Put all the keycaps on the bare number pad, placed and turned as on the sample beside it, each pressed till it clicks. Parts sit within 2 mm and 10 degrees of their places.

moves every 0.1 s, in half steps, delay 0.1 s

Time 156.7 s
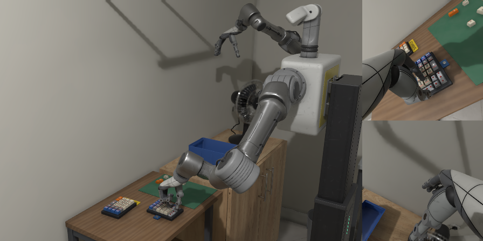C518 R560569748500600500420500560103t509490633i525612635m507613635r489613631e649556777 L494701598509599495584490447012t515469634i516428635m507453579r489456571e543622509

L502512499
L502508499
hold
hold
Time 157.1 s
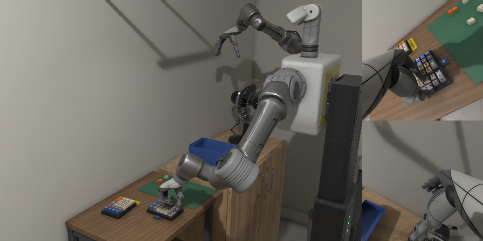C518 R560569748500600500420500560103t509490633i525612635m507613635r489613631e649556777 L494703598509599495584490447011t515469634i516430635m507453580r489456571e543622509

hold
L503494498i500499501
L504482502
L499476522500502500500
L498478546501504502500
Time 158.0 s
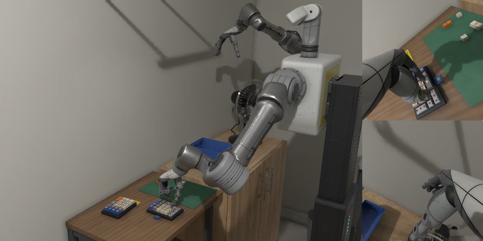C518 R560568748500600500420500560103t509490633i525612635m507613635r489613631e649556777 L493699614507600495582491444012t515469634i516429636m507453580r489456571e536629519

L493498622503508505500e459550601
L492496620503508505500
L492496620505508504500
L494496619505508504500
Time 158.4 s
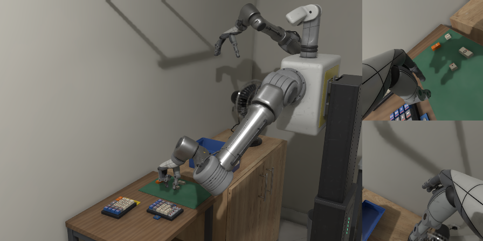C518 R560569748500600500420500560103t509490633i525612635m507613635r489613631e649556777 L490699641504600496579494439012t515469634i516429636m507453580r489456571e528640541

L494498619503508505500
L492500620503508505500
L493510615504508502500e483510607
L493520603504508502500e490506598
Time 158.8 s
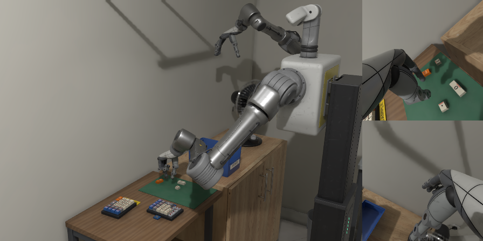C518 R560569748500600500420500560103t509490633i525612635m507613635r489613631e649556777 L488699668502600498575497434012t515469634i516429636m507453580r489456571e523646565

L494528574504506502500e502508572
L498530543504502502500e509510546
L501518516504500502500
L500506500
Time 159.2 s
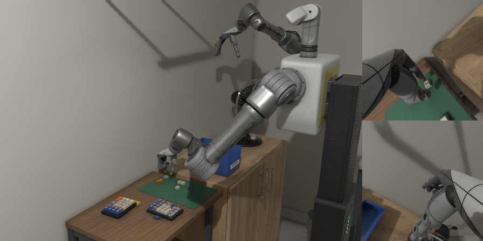C518 R560569749500600500420500560103t509490633i525612635m507613635r489613631e650556777 L487705686501600499572499431012t515469634i516429636m507453580r489456571e522648581

hold
hold
hold
hold
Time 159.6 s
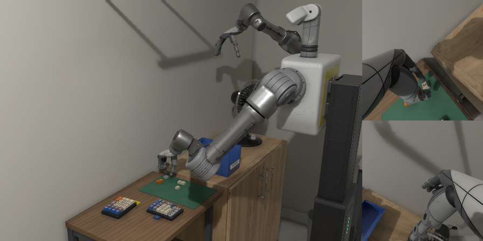C518 R560569748500600500420500560103t509490633i525612635m507613635r489613631e650556777 L487705686500600500572500431012t515469634i516429636m507453580r489456571e523648582

L500498496
L500498496
hold
hold
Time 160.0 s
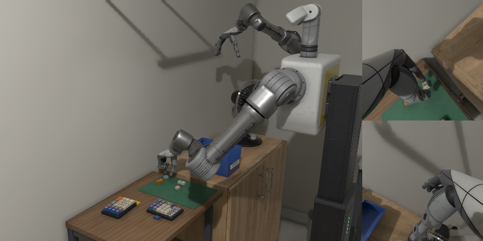C518 R560569749500600500420500560103t509490633i525612635m507613635r489613631e650556777 L487705686500600500572500431012t515469634i516429636m507453580r489456571e523648581

L492506498
L484514501
L487514501
L493512500t500498500i500504500
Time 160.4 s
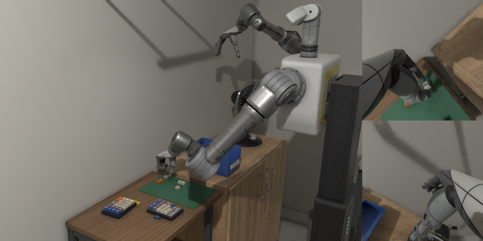C518 R560569748500600500420500560103t509490633i525612635m507613635r489613631e650556777 L485707686500600500572500431012t515469634i516429636m507453580r489456571e523648582

L499506498t501494500i501507500
L501502497i501507500
Lt501495500i501507500
Lt500499499i500503499
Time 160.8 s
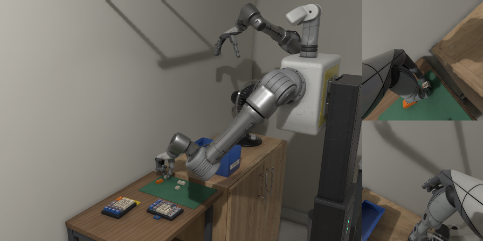C518 R560569749500600500420500560103t509490633i525612635m507613635r489613631e650556777 L484709686500600500572500431005t516465635i517435636m507453580r489456571e523648583

Lt501495498i501507497m500500498r500500499
Lm500500496r500500497
L502496499t501493498i501506498
L502484499m500500497r500500497
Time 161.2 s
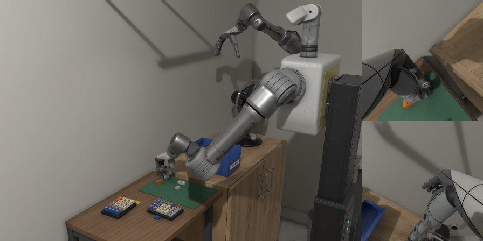C518 R560569749500600500420500560103t509490633i525612635m507613635r489613631e650556777 L484709686500600500572500431004t516465634i517437635m507453578r489456570e523648583

L501472494500498500500m500500497r500500497
L505472474500486500500t500494499m500500497
L508478448500470500500
L513488410500446500500m500500498r500499498
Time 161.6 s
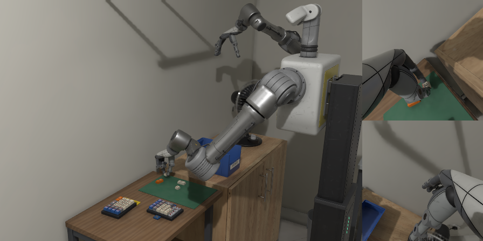C518 R560569749500600500420500560103t509490633i525612635m507613635r489613631e650556777 L484705684500600500575500434004t516465634i517437635m507452574r489456566e523648581

L514496378500426500500e558540445
L516500366500418500500e565540448
L516500363497416499500e566538459
L516492363497416499500e565534469
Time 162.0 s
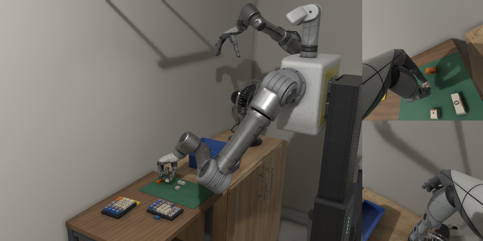C518 R561569748500600500420500560103t509490633i525612635m507613635r489613631e650556777 L487703661500600502597500477004t516465634i517437635m507452573r489455564e535656569

L515484364496416500500e562528476
L518484365496416500500e559524482
L518486365496416500500e556522489
L516494370497418499500e554520492
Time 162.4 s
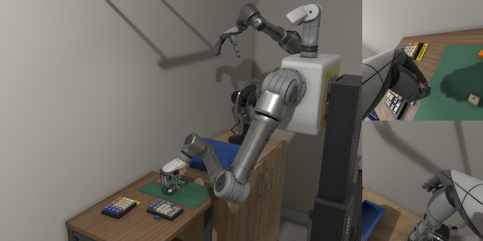C518 R560569748500600500420500560103t509490633i525612635m507613635r489613631e650556777 L490701632500600502592499538004t516465634i517437635m507452573r489455564e549662561

L515502383497426499500e550520502
L512508413496446498500e547520516
L509512445494466499500e539518525
L505508474496484500500e522510520
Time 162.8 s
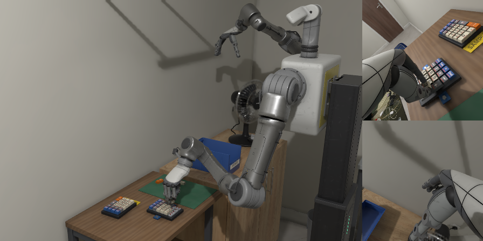C518 R560569748500600500420500560103t509490633i525612635m507613635r489613631e649556777 L493700608500600502561498579004t516465634i517437635m507452573r489455564e562667560

hold
L501500497
hold
L501500497500498500500
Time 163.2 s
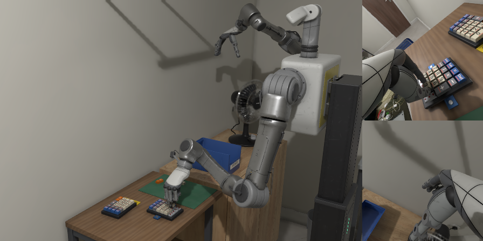C518 R560569749500600500420500560103t509490633i525612635m507613635r489613631e649556777 L493702605500600500555500583004t516465634i517437635m507452573r489455564e565668562

L502502499500494500500e505504520
L502504499500490500500e514508531
L502508499e515508528
L502508499e513506520
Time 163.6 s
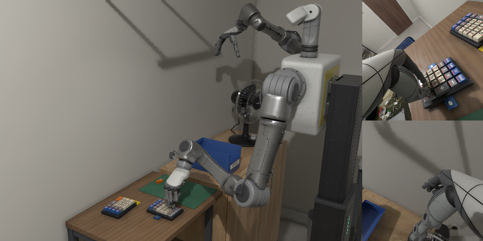C518 R560569748500600500420500560103t509490633i525612635m507613635r489613631e649556777 L493702605500600500552500586004t516465634i517437635m507452573r489455564e567669565

L502506499e511506517
Lt500495499i500504499e509504515
Lt500498500i500501500e511504517
L501502497t500500499i500499500
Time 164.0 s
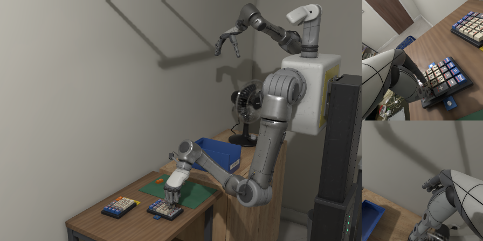C518 R561569748500600500420500560103t509490633i525612635m507613635r489613631e649556777 L493703605500600500551500586004t516465634i517437635m507452573r489455564e569670568

Lt500501500
L501502497i500498500
Lt500501500
Lt500502499i500495500
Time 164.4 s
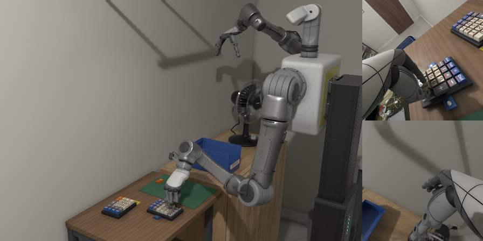C518 R560569749500600500420500560103t509490633i525612635m507613635r489613631e649556777 L493703605500600500551500586006t516467635i517437635m507452573r489455564e570671570

Lt499504499i499493500
L501500497i499492501
L501492497t500501500i499493501
L502482499502500499500i499495501
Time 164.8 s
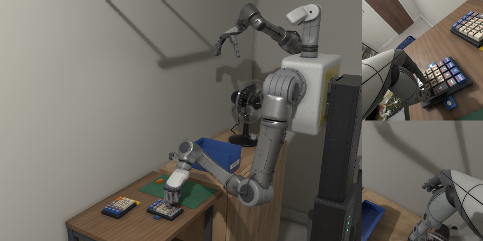C518 R560569749500600500420500560103t509490633i525612635m507613635r489613631e649556777 L493703605500600500551500586012t515470634i517432635m507452573r489455564e570671570

L510484508510500494500i499499500m500500502r500501502
L518492517517500489500i500502500r500501504
L516500514514500492500t500499501m500499504r500501505
L509506506m500499504r500500504
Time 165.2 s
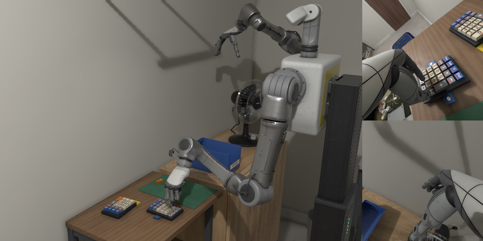C518 R560569748500600500420500560103t509490633i525612635m507613635r489613631e649556777 L495701607504600507551492586013t515470634i516428636m507453574r490456566e571671571

L503512501502500499500t500499500m500500502r500500503
L502514499m500500502
L501510497m500500502
hold
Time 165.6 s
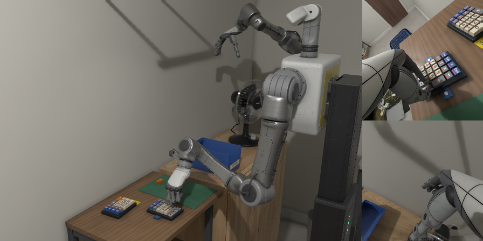C518 R560569748500600500420500560103t509490633i525612635m507613635r489613631e649556777 L496703608506599509551489586011t515469634i517430636m507452577r490456571e573671572

hold
Li499499500m500501501
hold
L503496501
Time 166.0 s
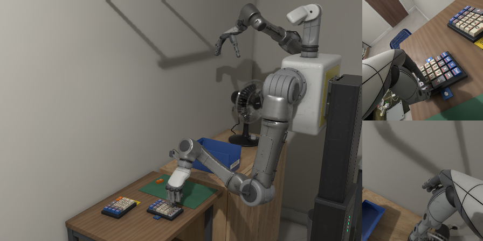C518 R560569749500600500420500560103t509490633i525612635m507613635r489613631e649556777 L496703608505599509551490586011t515469634i516431635m507453579r490456571e573671572

L501484502
L496478517500514500500
L492478536498530501500m499500501
L483486564499554503500
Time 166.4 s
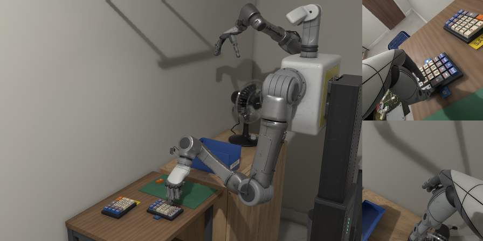C518 R560569748500600500420500560103t509490633i525612635m507613635r489613631e649556777 L496700611506599508557490582011t515469634i516430635m507453580r490456571e571671572

L477494592498574504500
L474498606498584504500e439484486
L472498607500588504500e431478484
L474498606500588504500e432476485
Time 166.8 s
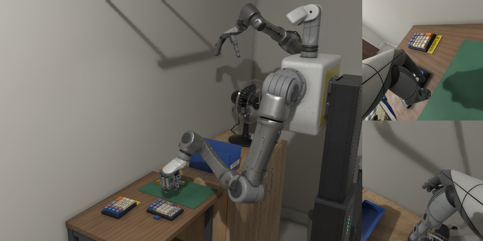C518 R560569749500600500420500560103t509490633i525612635m507613635r489613631e649556777 L490699631507600502591493540011t515469634i516430635m506453581r490456571e562669571

L475498605503588505500e430472494
L474498606505586504500e427468496
L474498606505586504500e424462502
L475508600506584506500e427460507
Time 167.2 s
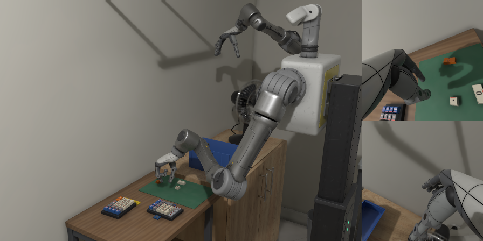C518 R560569748500600500420500560103t509490633i525612635m507613635r489613631e649556777 L484699654504600497597496476011t515469634i516430635m506453581r490456571e546663570

L477520592508578505500
L483528567507558503500
L489528540506536501500i501500500
L494518518504518500500
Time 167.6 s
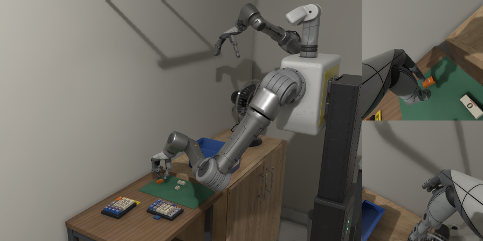C518 R560569749500600500420500560103t509490633i525612635m507613635r489613631e650556777 L480704672500600498574499432011t515469634i516430635m506453581r490456571e532655573

hold
hold
Li499500500
hold
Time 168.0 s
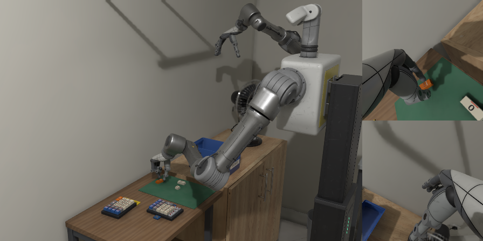C518 R560569748500600500420500560103t509490633i525612635m507613635r489613631e650556777 L479705674500600499570500429011t515469634i517430635m506453581r490456571e531654574

hold
L502498499
L503498501
hold
hold
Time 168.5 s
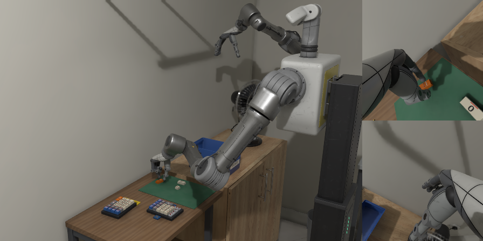C518 R560569748500600500420500560103t509490633i525612635m507613635r489613631e650556777 L479706674500600500570500429011t515469634i517430635m506453581r490456571e531654574

hold
L493506500
L484514501
L487514501
L493512500t500499500i500501500
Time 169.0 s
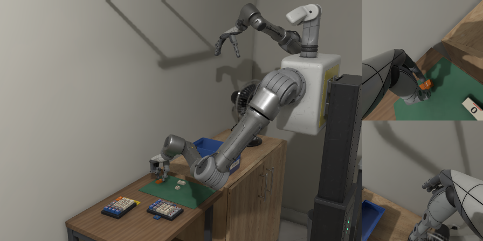C518 R560569748500600500420500560103t509490633i525612635m507613635r489613631e650556777 L478707674500600500570500429011t515469634i517430635m506453581r490456571e531654575

L499508498t501496500i500505500
hold
Lt500496500i500505500
Lt501496500i501505500
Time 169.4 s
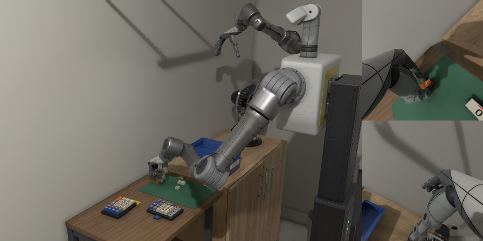C518 R560569748500600500420500560103t509490633i525612635m507613635r489613631e650556777 L477709674500600500570500429006t516466634i517434636m506453581r490456571e531654576

Lt500499500i500501500
Lt500497499i501504499m500500499
L501498497t500496499i500505498m500500496r500500497
L501486497t501494498i501506498
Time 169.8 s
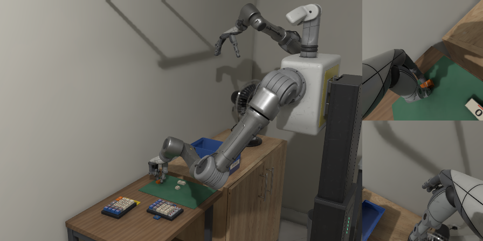C518 R560569748500600500420500560103t509490633i525612635m507613635r489613631e650556777 L477709674500600500570500429005t516465634i517435636m506453580r490456571e531654576

L503472493500502500500r500500497
L509470476500514500500m500500497r500500497
L517478447500530500500t500495499m500500497
L529488409502552499500m500500497r500499498
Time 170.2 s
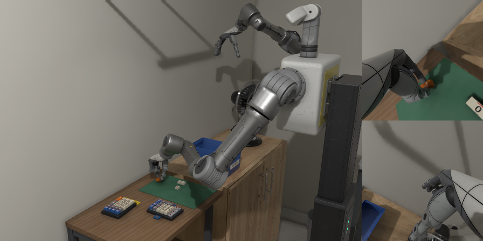C518 R560569749500600500420500560103t509490633i525612635m507613635r489613631e650556777 L477705672500600499567500426003t516464634i517436635m506453577r490456567e529653572

L538494378502570499500
L541490364501578497500
L544484362501578497500
L543482363500578496500
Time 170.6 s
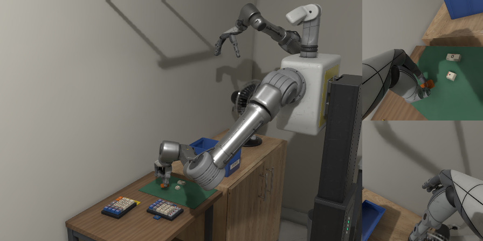C518 R560568748500600500420500560103t509490633i525612635m507613635r489613631e650556777 L485703649498600500526500403004t516465634i517436635m506452574r490455565e522636545

L543484363498578497500
L539488370498574497500
L538496383500568496500
L527502415500552496500
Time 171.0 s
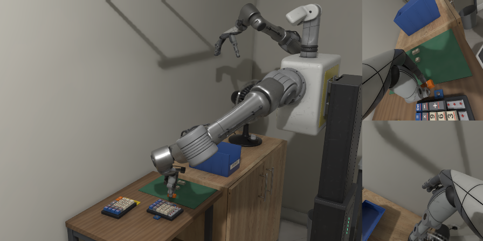C518 R560569748500600500420500560103t509490633i525612635m507613635r489613631e650556777 L494700621498600500470499405004t516465634i517436635m506453574r490455565e514607527

L520508448500532496500
L509506476500516496500
L502502492498506497500
hold
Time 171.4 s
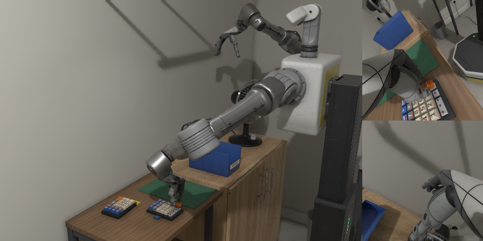C518 R560569748500600500420500560103t509490633i525612635m507613635r489613631e650556777 L498702608499600501446501416004t516465634i517436635m506453574r490455565e515602524

hold
hold
hold
L504498500
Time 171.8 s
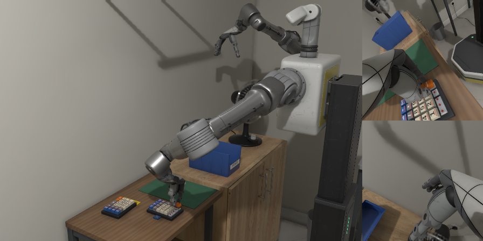C518 R560569748500600500420500560103t509490633i525612635m507613635r489613631e650556777 L498702608500600500445500417004t516465634i517436635m506453574r490455565e515603524

hold
hold
hold
L501500502500496500500
L502504503500494500500
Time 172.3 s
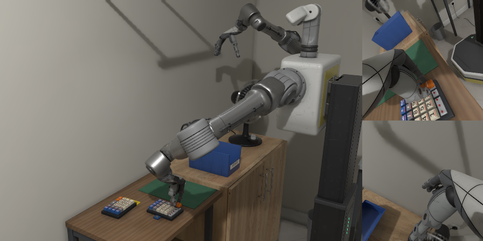C518 R560569748500600500420500560103t509490633i525612635m507613635r489613631e650556777 L498702608500600500445500416004t516465634i517436635m506453574r490455565e515603524

L501506502t502494499i500504499m500500499r500500499
L500506500501498502500
L502504499
Lt501496499i500504499
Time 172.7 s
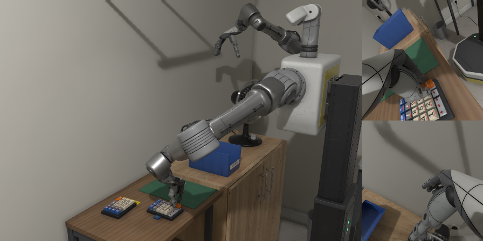C518 R560569748500600500420500560103t509490633i525612635m507613635r489613631e650556777 L498703608500600500448500415003t516464634i517436636m507452573r490455564e515604524

Lt500499500i500502500
Lt500501500i501500500
Li500500499
Lt500502500i500499499
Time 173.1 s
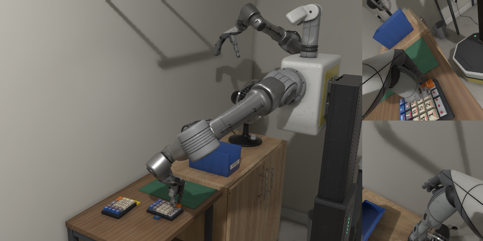C518 R560569748500600500420500560103t509490633i525612635m507613635r489613631e650556777 L498703608500600500448500415004t516464634i517435636m507452573r490455564e515604524

L502498499t500502500
Lt499505500i499497500
Lt499506500i499496500
L503496501t499504500
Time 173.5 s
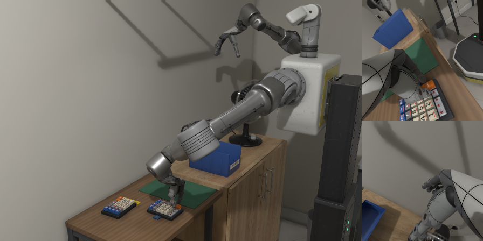C518 R560569748500600500420500560103t509490633i525612635m507613635r489613631e650556777 L498703608500600500448500415008t516467634i517433635m507452573r490455564e515604524

L503488501t500503500i500498500
L501482497497500502500t500499500m500500502r500500502
L493486485488500507500m500501504r500501504
L486494478483500511500m500500506r500501505
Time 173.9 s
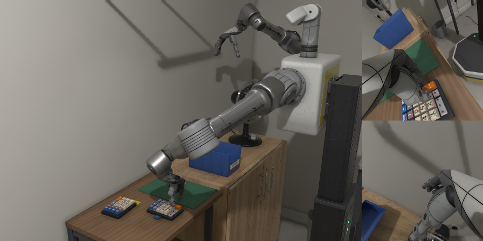C518 R560569748500600500420500560103t509490633i525612635m507613635r489613631e649556777 L497701607499600498448498415012t515470634i517430635m507453574r490456565e515602524

L488500484488500507500m500501504r500501504
L496506493495500503500m500500502r500500503
L501512497m500500502
L502514499
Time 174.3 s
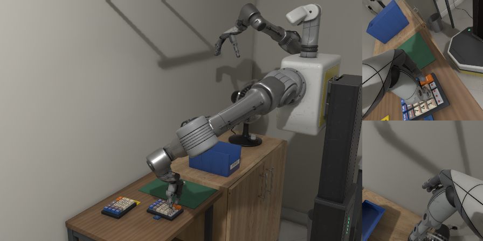C518 R560569748500600500420500560103t509490633i525612635m507613635r489613631e650556777 L495702604494599491448489415011t515469634i517430635m507454579r490457570e514600524

L502510499
hold
Li499498501
hold
L501504497i499497501
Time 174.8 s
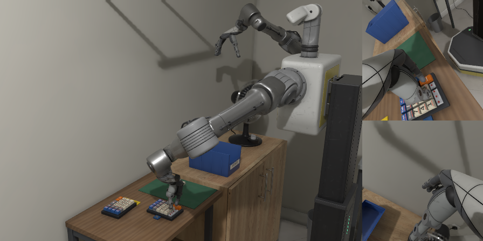C518 R561569748500600500420500560103t509490633i525612635m507613635r489613631e650556777 L495703605494599491448490415010t515469634i517432635m507453580r490456571e514602524

L501494497
L501484502498496501500t500502500i499494501
L504476518500486500500t499505500i499492501
L509476541502470499500t499508500i500491500
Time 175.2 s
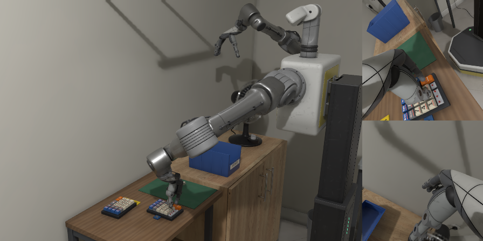C518 R560569748500600500420500560103t509490633i525612635m507613635r489613631e649556777 L495701605495599490450489414013t515470634i516428636m507453580r490456571e514601524

L515486573503450501500t499507500
L519494599504434500500
L522498611507428500500
L523500613508426502500
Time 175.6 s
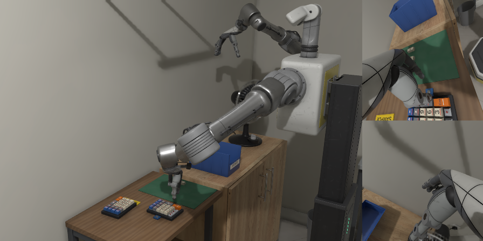C518 R560568748500600500420500560103t509490633i525612635m507613635r489613631e650556777 L498698622500600491487491401024t514477634i516420636m507453580r490456571e515607525

L522498611507424503500
L521496610508424505500e576660578
L521498610506424506500
L520502608506426506500
